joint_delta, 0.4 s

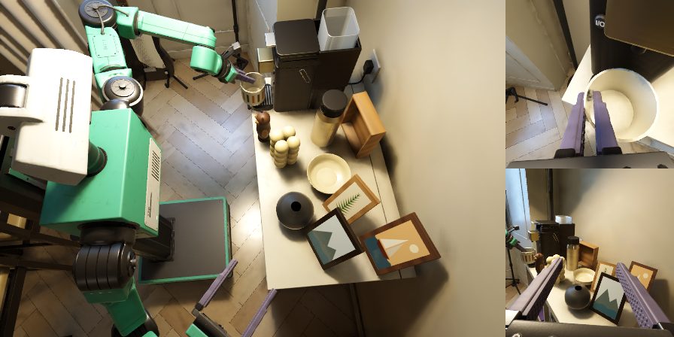R joints -9 29 53 123 -66 84 -44, 359 -249 1103, 65 76 -7, 76 -65 1, 80. L joints 69 114 -82 124 -122 45 55, 395 430 856, 59 27 -76, 45 -89 3, 10. Torso joints 679. Camera 386 -267 1697, -1 38 -92, 100 -8 -4

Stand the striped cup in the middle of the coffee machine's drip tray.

R500500499500499499500500 L495445493460459516553490
